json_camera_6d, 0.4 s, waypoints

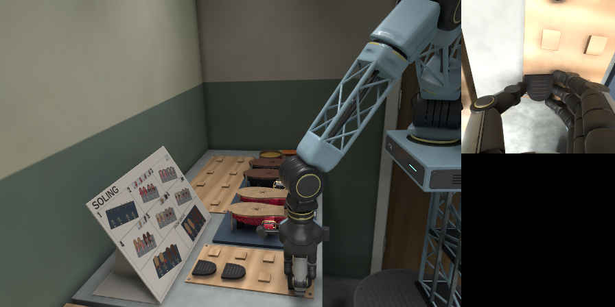R 172 311 854, 6 93 36, 19 -37 91, 46, tips 0 -34 175, 30 35 178, 0 35 178, -30 26 176. Camera 604, -6 -94 -33
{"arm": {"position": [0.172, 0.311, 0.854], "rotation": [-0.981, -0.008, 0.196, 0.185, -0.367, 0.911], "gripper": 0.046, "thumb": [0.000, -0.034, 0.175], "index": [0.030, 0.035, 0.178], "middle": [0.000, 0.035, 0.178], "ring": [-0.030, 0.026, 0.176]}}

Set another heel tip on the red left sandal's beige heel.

{"arm": {"position": [0.171, 0.297, 0.849], "rotation": [-0.980, -0.006, 0.200, 0.189, -0.366, 0.911], "gripper": 0.031, "thumb": [0.000, -0.019, 0.171], "index": [0.030, 0.022, 0.176], "middle": [0.000, 0.020, 0.175], "ring": [-0.030, 0.024, 0.176]}}
